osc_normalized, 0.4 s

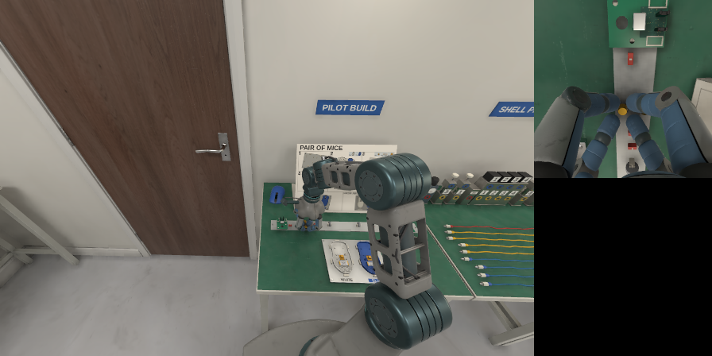R 507 -83 24, 0 0 -100, 57 -82 0, 19, tips 0 -19 157, 19 0 157, 0 19 157, -19 0 157. Base. Camera 24 150 708, 76 -11 -64, -15 -99 0

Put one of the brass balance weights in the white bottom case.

[0.002, -0.001, -0.010, 0.000, 0.000, 0.000, 0.81, 0.000, 0.007, -0.003, -0.014, 0.000, -0.007, 0.000, -0.020, -0.007, 0.017, 0.000, -0.007, 0.000, 0.000, 0.000]
